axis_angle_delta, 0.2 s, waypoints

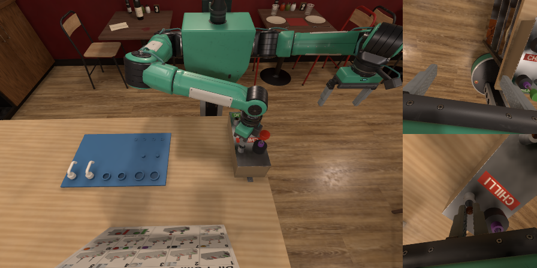R 557 94 163, 0 0 -100, -79 61 0, 11. L 501 401 317, 0 0 -100, 0 -100 0, 110. Base. Camera 987 -64 758, -62 -1 -79, -1 100 -1

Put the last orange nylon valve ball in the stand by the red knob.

right position: 0.0 0.0 -1.4; rotation: -0.32 -0.74 -0.60 0.4; gripper: 0.0
left position: 0.0 -0.1 0.0; rotation: 0.78 -0.63 0.03 0.1
base: 0.0 0.0 0.0
